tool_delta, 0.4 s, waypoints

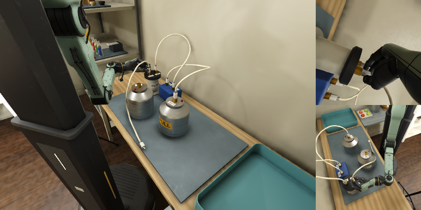R -85 495 1094, 94 13 -32, 34 -17 92, 13, tips 17 41 148, 30 73 150, 8 74 150, -13 52 67. Base. Camera 712, -1 61 79, 100 2 0

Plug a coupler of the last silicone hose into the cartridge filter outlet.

R514494503501501502487t507537482i497479491m499480491r500500500 B500500500
